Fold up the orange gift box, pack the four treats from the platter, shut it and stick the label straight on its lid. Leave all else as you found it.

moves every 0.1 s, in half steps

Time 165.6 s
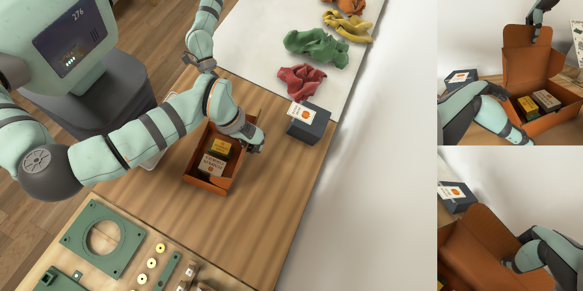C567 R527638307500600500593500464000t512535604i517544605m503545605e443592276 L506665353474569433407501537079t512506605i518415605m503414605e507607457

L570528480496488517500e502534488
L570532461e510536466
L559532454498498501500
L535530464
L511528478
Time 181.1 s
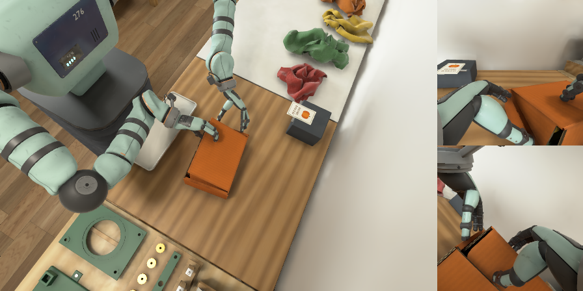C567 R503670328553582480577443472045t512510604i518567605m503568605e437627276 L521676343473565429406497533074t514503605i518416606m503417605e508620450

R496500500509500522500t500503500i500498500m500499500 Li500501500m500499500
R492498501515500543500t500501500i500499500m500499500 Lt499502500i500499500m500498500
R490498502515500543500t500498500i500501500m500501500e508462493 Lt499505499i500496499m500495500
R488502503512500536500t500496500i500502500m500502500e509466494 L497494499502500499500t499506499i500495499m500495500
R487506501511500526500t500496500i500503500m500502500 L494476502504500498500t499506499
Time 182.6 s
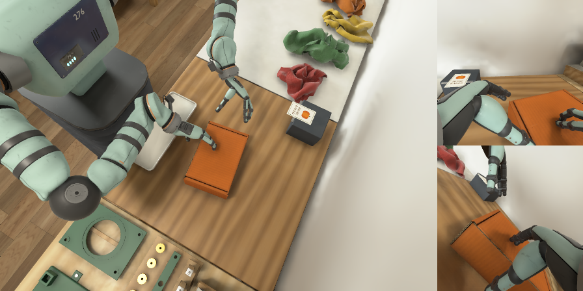C567 R496678326526596490590472466081t513492604i518587605m503589605e434625272 L522664346473567431406497533080t513510604i518413605m503411606e509609453

R496476500
R498456501e507472495
R498442501i500501500e509462494
R497438499 L498496501
R498442501
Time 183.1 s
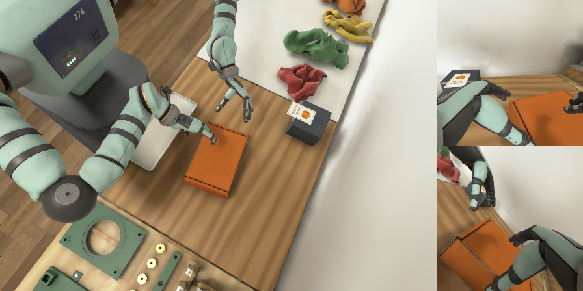C567 R496665326525596490590473466081t513492604i518586605m503587605e435618270 L522664346473567431406497533080t513510604i518413605m503411606e509609453

R498466501
R497488499
R497496499
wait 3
R497498499 L496496500
R497500497 L495496498
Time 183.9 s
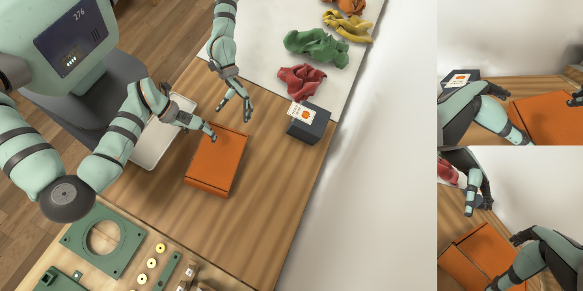C567 R496663326525596490590473466081t513492604i518587605m503587605e436616270 L522664346473567431406497533080t513510604i518413605m503411606e509609453

hold
hold
hold
R500488483498486505500t500507500i500495500m500494500 L512486514504498488500t500494501i500505500m500505500
R503478464497470510500i500490500m500490500 L529474529508494471500t500488501i500510500m500510500e494482517
R504480451496458512500i500495500m500495500 L541476542509490459500t500488501i500510500m500511500e490486528
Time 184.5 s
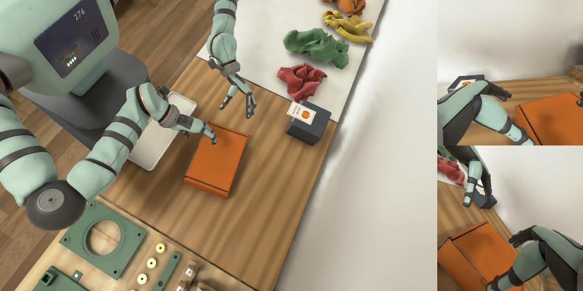C567 R497661322523597492594476477071t513497604i518581606m503581605e432612265 L525661349482571432405506531075t513505604i518419607m503416606e508607455

R504486440495448515500t500505500i500496500m500495500 L551486551513488452500m500511500e487500527
R505490438496444517500t500505501i500498500m500498500 L556490553513488447500t500495499i500507499m500512500e486506529
R507492437496446517500t500512501i500493501m500496500 L557490555513488447500t500497499i500510500m500512500
R507492437496446517500t500502500i500499500m500499500 L559494554513488447500t500493499i500510500m500505500
R508492439496444517500t500498500 L557496550513488447500t500491500i500505500m500505500
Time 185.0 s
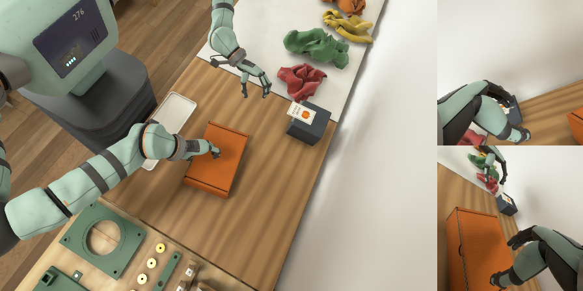C567 R498659305510599496596492527056t513507605i518574606m504576605e417597254 L543659364526577442415547525048t513493605i518433606m503433606e504608463

R509490438495446515500 L558506541513486447500t500502500m500502500
R509488438495446515500 L561520529511486448500t500494499i500507499m500506499e503542486
R508490441496446517500 L562540505512488450500t500499500i500501500m500501500
R507492443498446516500 L560554484512488454500t500496500
R505494453498454512500 L549554476508490462500t500498500m500499500
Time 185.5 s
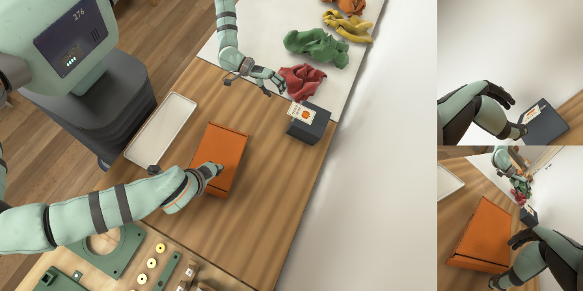C567 R501657288497600494570506571062t513502605i518576606m504576605e419597255 L562667369566561456444579524038t513488605i518437605m503436605e505622457

R502494467497466508500 L532542478507494474500
R498494486498482505500 L513520490503496486500
L499504498
hold
L498496501
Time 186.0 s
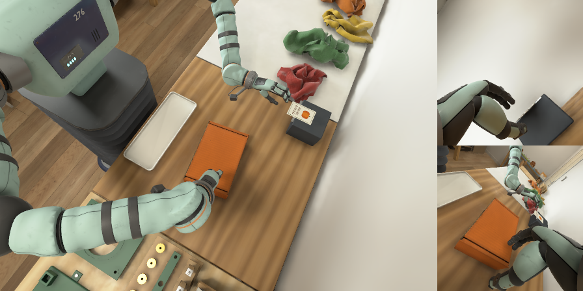C567 R502657283494600493558509581062t513502605i518576606m504576605e422599257 L566673367575553460454585525037t513486605i518436605m503436605e505630450

hold
hold
L500498500
R498498501 L500496500
L500496500
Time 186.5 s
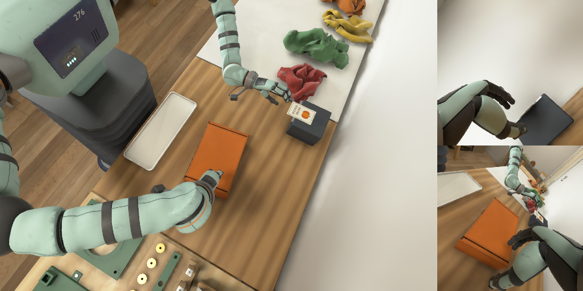C567 R502657283494600493558509581062t513502605i518576606m504576605e422599257 L567673366575553460453585525037t513486605i518436605m503436605e505630450

hold
hold
L510500494t500497500i500503500m500503500
L524502486500502500500t500495500i500506500m500505500e510498472
L529500482t500495500m500505500
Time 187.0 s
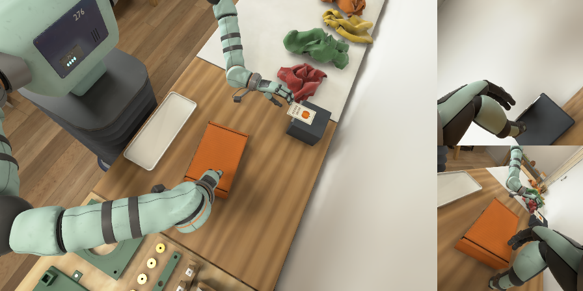C567 R502657283494600493558509581062t513502605i518576606m504576605e422599257 L571674364575553459454585525031t513483605i518440606m503439605e506630447

L529498482t500495500i500506500m500505500
L526498485t500495500i500506500m500505500
L523498487t500495500i500506500m500505500
L512496493t500495500i500506500m500505500
Lt500495500i500506500m500505500
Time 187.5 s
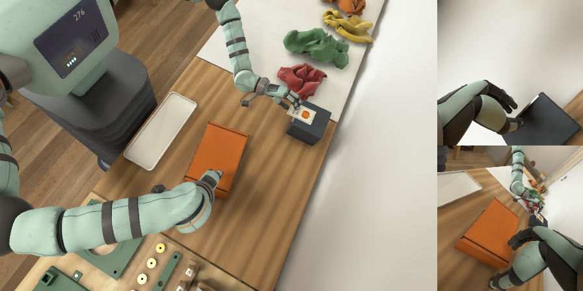C567 R502657283494600493558509581062t513502605i518576606m504576605e422599257 L577674361574553459454585525016t513476605i518449606m503447605e507631441

L498496501t500495500i500506500m500505500
Lt500495500i500506500m500505500
Lt500495500i500507500m500505500
Lt499495500m500505500
Lt499494500m500505500
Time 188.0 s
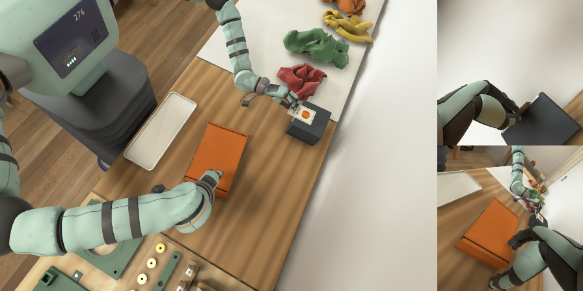C567 R502657283494600493558509581062t513502605i518576606m504576605e422599257 L577674361574553459454585525001t513469605i518456606m503454606e507631441

Lm500505500
Lt501495498i500505498m500501499
Lt501491496i499509497m500502498
Lt502487494i499512495m500503497
hold
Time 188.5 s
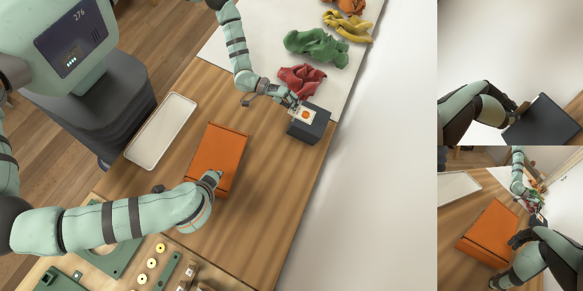C567 R502657283494600493558509581062t513502605i518576606m504576605e422599257 L577674361575553459454585525000t513467604i519458606m503456604e507631441

hold
L491484504i497510496
L483470507
L480462510
L482460509t501489496e505474517
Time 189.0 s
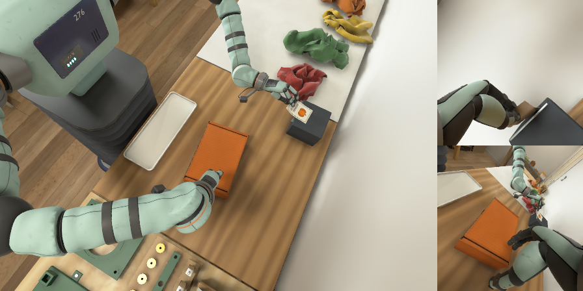C567 R502657283494600493558509581062t513502605i518576606m504576605e422599257 L574668362574553459453585525000t513466604i518459605m503456604e507628445

L484458509
L484456509
L480452510
L473452507
L455460490e501484508
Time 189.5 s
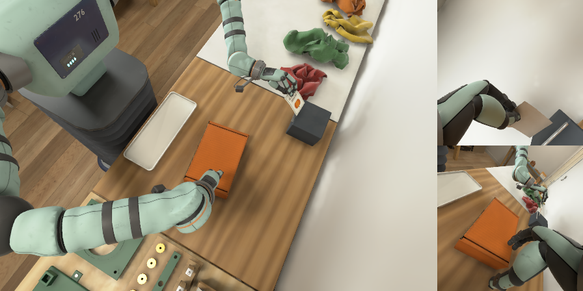C567 R502657283494600493558509581062t513502605i518576606m504576605e422599257 L568657364574553459453585525000t513466604i518459605m503456604e507621452

L438470469500498500500e504500490
L426482450502496499500e504522472
L421492439501494497500e504540455
L420494435499494498500e501546448
L417496434498496501500e498552441
